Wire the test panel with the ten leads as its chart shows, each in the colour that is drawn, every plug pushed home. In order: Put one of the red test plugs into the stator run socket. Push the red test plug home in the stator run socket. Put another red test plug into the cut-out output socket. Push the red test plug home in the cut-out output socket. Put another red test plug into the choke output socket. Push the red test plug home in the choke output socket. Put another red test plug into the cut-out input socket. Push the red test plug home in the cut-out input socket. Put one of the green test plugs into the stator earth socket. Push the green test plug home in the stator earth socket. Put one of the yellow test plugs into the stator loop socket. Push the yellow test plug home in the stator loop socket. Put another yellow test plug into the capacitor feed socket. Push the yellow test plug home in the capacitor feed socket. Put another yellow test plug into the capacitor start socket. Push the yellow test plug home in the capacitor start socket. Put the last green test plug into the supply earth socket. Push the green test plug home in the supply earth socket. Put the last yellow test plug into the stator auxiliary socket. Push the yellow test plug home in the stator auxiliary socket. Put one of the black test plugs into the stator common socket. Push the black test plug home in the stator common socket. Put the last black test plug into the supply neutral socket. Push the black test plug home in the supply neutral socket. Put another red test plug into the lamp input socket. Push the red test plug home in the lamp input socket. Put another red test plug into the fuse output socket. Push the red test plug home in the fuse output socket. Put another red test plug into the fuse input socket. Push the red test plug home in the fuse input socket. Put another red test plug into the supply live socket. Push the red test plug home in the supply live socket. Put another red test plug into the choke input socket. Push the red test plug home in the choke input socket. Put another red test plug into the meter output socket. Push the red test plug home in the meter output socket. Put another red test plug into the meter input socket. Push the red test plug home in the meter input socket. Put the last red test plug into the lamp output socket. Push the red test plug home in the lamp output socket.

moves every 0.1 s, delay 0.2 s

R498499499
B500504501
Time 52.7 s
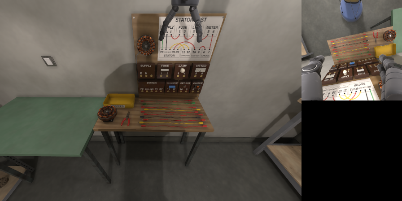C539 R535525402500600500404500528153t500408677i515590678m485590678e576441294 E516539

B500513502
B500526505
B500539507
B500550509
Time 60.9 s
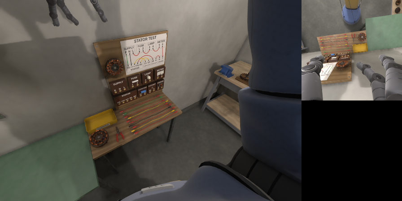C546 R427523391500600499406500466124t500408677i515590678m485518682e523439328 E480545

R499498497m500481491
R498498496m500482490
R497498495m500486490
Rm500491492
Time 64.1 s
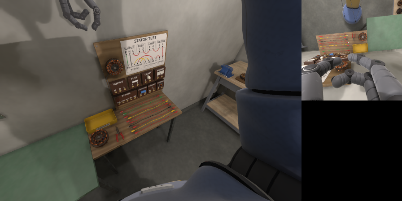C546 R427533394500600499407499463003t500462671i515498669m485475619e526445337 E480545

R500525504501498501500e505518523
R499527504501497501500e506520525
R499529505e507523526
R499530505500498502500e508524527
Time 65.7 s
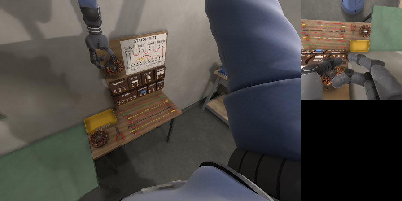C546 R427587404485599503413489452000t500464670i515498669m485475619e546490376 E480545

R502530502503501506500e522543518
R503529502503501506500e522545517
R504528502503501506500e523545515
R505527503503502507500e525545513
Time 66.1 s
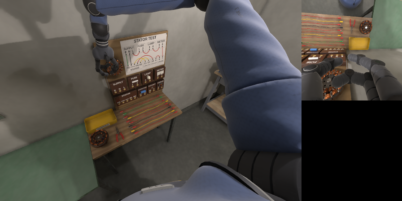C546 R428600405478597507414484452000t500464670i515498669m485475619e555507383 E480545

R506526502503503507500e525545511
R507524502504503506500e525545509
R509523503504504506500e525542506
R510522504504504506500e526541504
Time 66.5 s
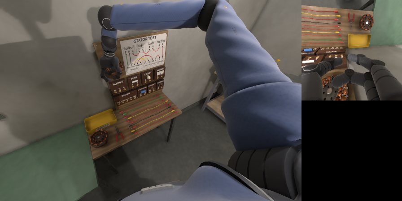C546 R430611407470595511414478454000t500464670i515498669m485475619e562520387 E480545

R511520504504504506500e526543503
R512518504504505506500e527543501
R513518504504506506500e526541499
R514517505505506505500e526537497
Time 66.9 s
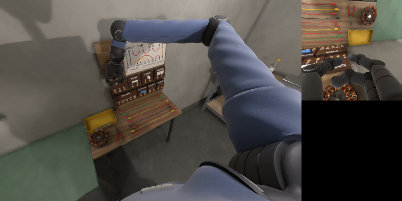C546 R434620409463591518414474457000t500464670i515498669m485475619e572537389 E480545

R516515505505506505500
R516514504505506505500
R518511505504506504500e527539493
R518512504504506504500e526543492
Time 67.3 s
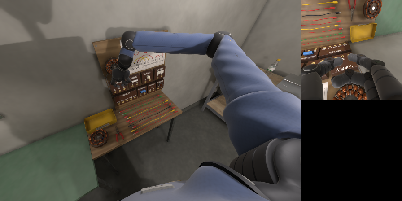C546 R441627413458586528412469464000t500464670i515498669m485475619e585551387 E480545

R520513505505506504500e527537490
R521513505505506503500e526531490
R519507505505506503500e523528489
R519508503504507502500e522525490
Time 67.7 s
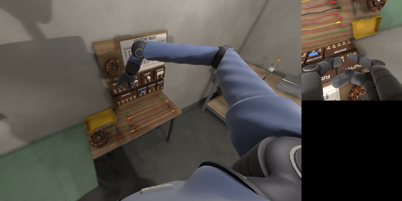C546 R448633415457583536411467469000t500464670i515498669m485475619e593564385 E480545

R519507503504506502500e522522489
R520506503504506502500e522522488
R519505503505506502500e521520488
R519505502504506501500e519519489
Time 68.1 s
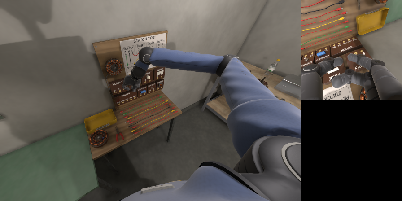C546 R457637418457579544410465475000t500464670i515498669m485475619e601574381 E480545

R517504501504505501500e518517489
R516503501504505501500e517512490
R515502502503504501500e516511490
R513501501503504501500e515513490
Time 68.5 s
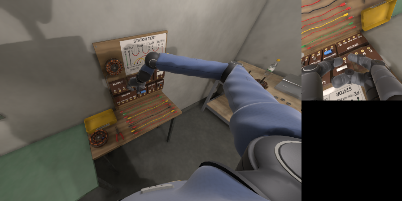C546 R465639420459575552409464480000t500464670i515498669m485475619e608581377 E480545

R513501500503504501500e513511490
R511500500e512508491
R510501500502502500500e511507492
R508500499502502500500e509506493
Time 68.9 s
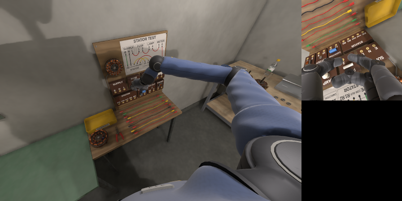C546 R472640421462572558408464484000t500464670i515498669m485475619e614586373 E480545

R506500499501502500500
R504499499501502500500
hold
R500499498
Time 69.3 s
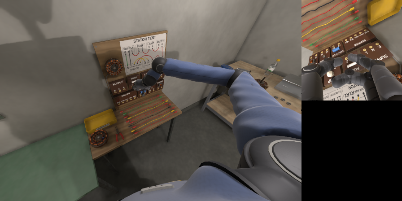C546 R475641422463571560408464486000t500464670i515498669m485475619e616587372 E480545

hold
hold
hold
hold
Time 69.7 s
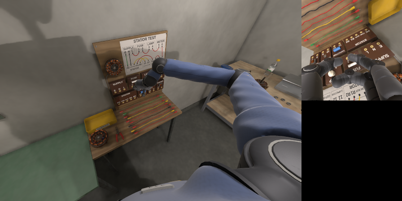C546 R476641422464571560408464487000t500464670i515498669m485475619e616587371 E480545

R499498498
hold
R499497499
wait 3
R495505497501497500500
R489513496501493500500
R484522496501489499500
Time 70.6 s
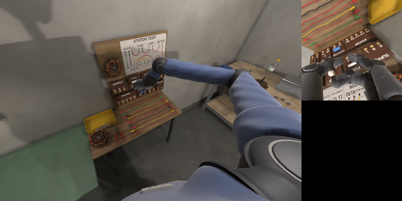C546 R476641422464571560408464487000t500464670i515498669m485475619e616587371 E480545

R480528496501486499500
R477533496501483500500
R475536495501481500500
R474537495501481500500
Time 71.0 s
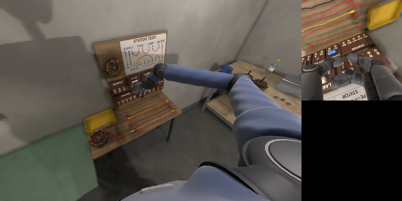C546 R470650421457571556410466473000t500464670i515498669m485475619e617593369 E480545

R474537495501481500500e497517495
R474537495501481500500e494514498
R474537495502481500500
R474538494502481500500
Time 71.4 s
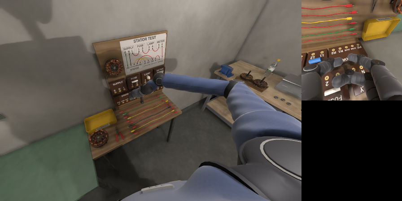C546 R459666419444571543420467450000t500464670i515498669m485475619e616601367 E480545

R474537495501481501500
R473537496501481501500
R474537496502481500500
R473537495502481500500
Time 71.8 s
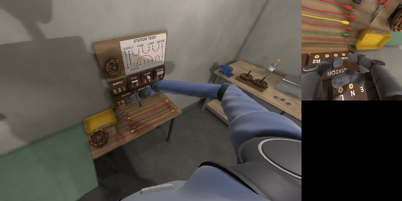C546 R448681418435571527436468430000t500464670i515498669m485475619e609608367 E480545

R473538496501481500500e466509509
R474538501501482500500e461507511
R475537506502483500500
R478535511501486499500
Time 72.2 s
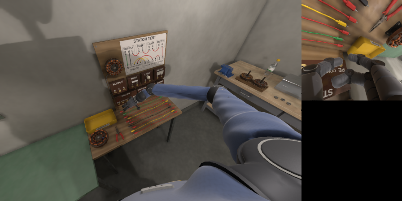C546 R437698416429570510458470414000t500464670i515498669m485475619e597613370 E480545

R481529515501489499500
R486523516501492500500
R490518514501494500500
R494512511
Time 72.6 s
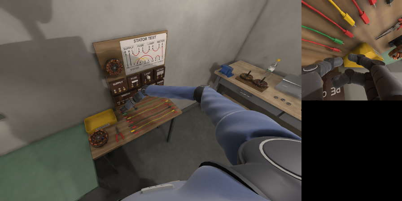C546 R427713420429570495478471407000t500464670i515498669m485475619e579615374 E480545

R495507507501498499500
R497503502
hold
hold
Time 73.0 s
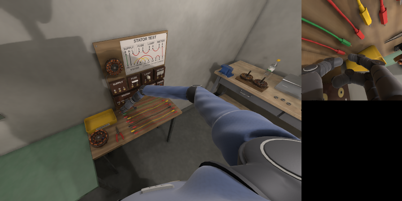C546 R424720425429570491484471405000t500464670i515498669m485475619e569616375 E480545

hold
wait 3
R500499500
hold
hold
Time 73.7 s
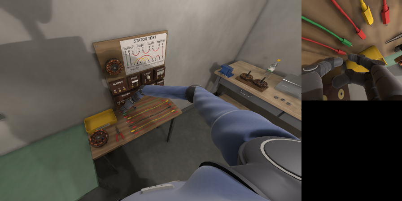C546 R424720425430570491484472405000t500464670i515498669m485475619e569616375 E480545

hold
R496504502500501500500
R493509505500503500500
R493512506
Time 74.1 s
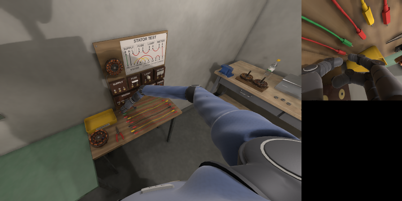C546 R424720426430570491484472405000t500464670i515498669m485475619e569616376 E480545

R495512504500502500500
R497511502
R499508499
R500503499
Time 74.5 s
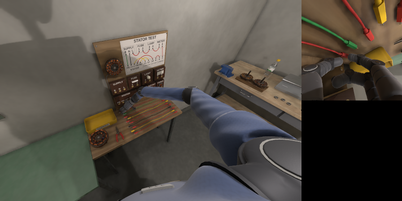C546 R422726428429570493481471406000t500464670i515498669m485475619e564619375 E480545

Rt500501498
Rt500500497
hold
hold
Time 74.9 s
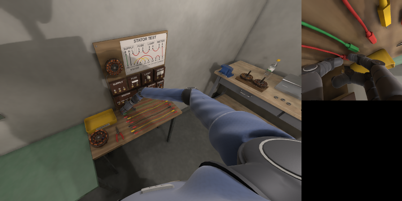C546 R422727429429570493481472406000t500464669i515498669m485475619e563620374 E480545

Rt500513499
Rt500515502
Rt500515502
Rt500515501
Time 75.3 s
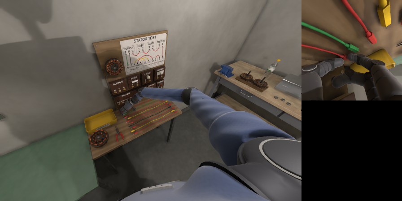C546 R422727429429570493481471406000t500470667i515498669m485475619e563620374 E480545

Rt500517499i500499499
Rt500521494i500496497
Rt500523490i500490493
Rt500523490i500483490
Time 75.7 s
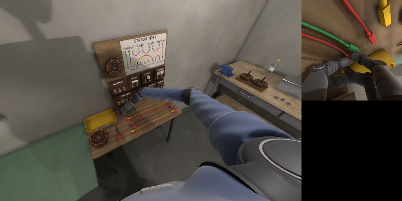C546 R422727429429570493481472406000t500484671i515504672m485475619e563620374 E480545

Ri500483490
Rt500519491
hold
hold
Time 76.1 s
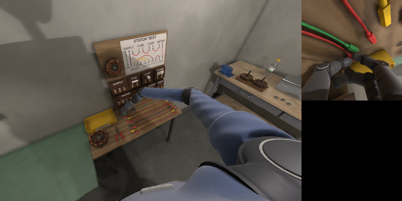C546 R422728429429570493481471406000t500490672i515510673m485475619e563620374 E480545

R499497499
hold
R499496499
hold
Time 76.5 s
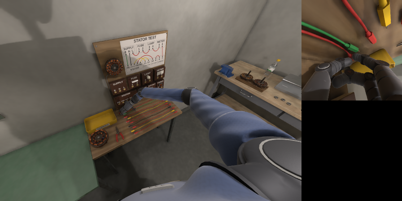C546 R422727429429570493481471406000t500490673i515510673m485475619e563620374 E480545

R500496499
R500496499
R500493499
R500492499
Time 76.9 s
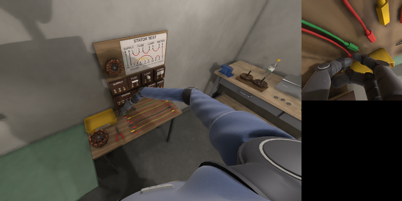C546 R422726429429570493481471406000t500490673i515510673m485475619e564620374 E480545

R500493499
hold
hold
hold
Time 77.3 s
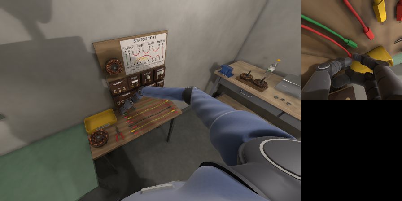C546 R422724429429570493481472406000t500490673i515510673m485475619e565619375 E480545

R503490492500502500500
R507482484500503500500
R515476473500505500500e537496496
R519473464500507500500
R522471460499508500500
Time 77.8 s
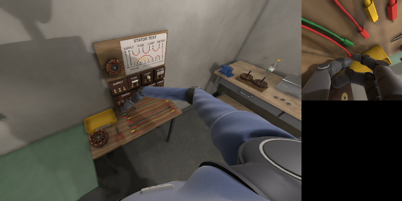C546 R424721426429570495478472407000t500490673i515510673m485475619e570618374 E480545

R522471458499508500500
R522471458499508501500
R521471458499508501500
R522472457499507500500e538494488
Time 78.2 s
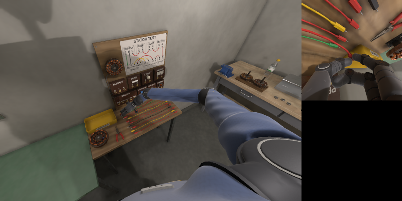C546 R432710411430571503467471410000t500490673i515510673m485475619e590618370 E480545

R521471458499507500500e536492489
R522471458499508501500e534492488
R522471457499508501500
R522471458499508500500
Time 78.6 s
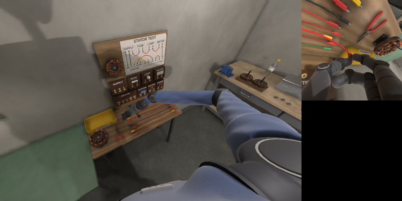C546 R442697394430571511457471415000t500490673i515510673m485475619e607615365 E480545

R521471458499508500500
R521471458499508500500
R521473460499508500500
R521480473499511500500
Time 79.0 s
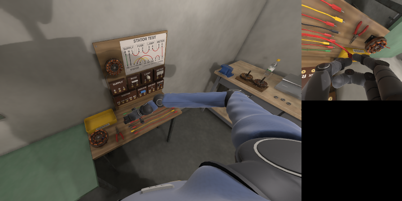C546 R451685377432570519447470421000t500490673i515510673m485475619e619612359 E480545

R519489490499513500500e515494492
R513504515498514500500
R506517535498514500500
R503524546499514501500
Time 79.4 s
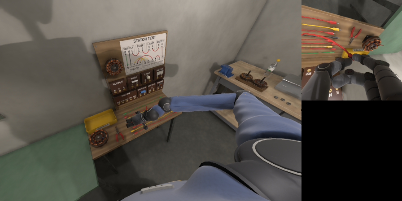C546 R461677367436571530433468433000t500490673i515510673m485475619e627610356 E480545

R503524547500514501500
R503523547500515500500e493510500
R503523546500515500500e490509502
R504523547500515500500e489511501
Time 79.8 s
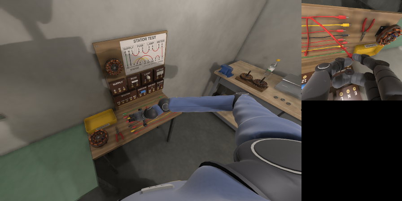C546 R463687386443571541421466448000t500490673i515510673m485475619e625615354 E480545

R503523546500515501500e487512501
R501521547500514501500
R498519546500513500500
R494515544500511500500
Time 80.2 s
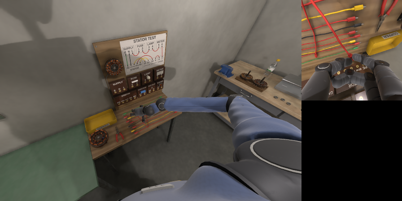C546 R465698407452571551412465467000t500490673i515510673m485475619e619620356 E480545

R490510542500510500500
R486505539500508500500e472506511
R483502535500506500500e471504513
R483499529501505500500e474503511
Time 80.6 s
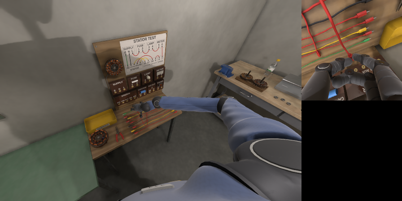C546 R464704423459572557409464479000t500490673i515510673m485475619e611624357 E480545

R486499523
R489497516500502500500
R494497510500502500500
R496497504
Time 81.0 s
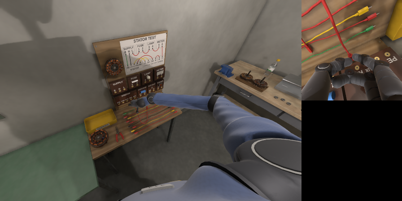C546 R458705436463571559408464485000t500490673i515510673m485475619e601625362 E480545

hold
hold
R500499498
hold
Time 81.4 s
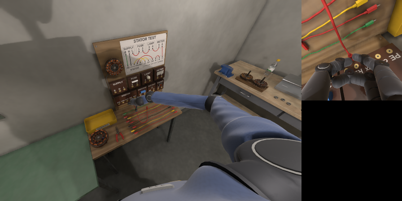C546 R456704439464572560408464487000t500490673i515510673m485475619e598625363 E480545

hold
hold
R499492503499500499500
R498487508499501499500
R496487510499501499500
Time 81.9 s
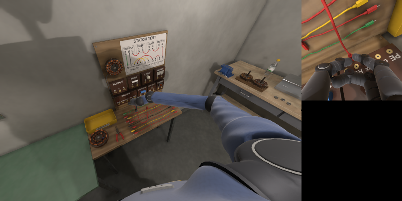C546 R456704439464572560407464487000t500490673i515510673m485475619e598625363 E480545

R496493508499501499500
R497496505
R498498501
hold
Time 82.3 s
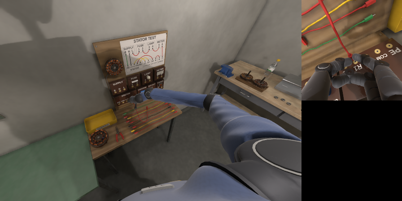C546 R455701444466573559407465489000t500490673i515510673m485475619e595624365 E480545

hold
hold
R498498501
R496498504
R496498505
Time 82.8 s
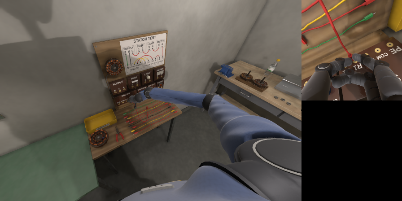C546 R455701444466573559407465489000t500490673i515510673m485475619e594624365 E480545

R496498504
R497498504
R497498504
R497498503500500500500
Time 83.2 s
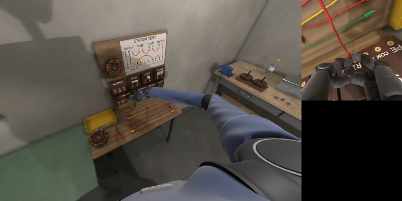C546 R454701446466573559407465489000t500490673i515510673m485475619e593624365 E480545

hold
R498498500
hold
hold
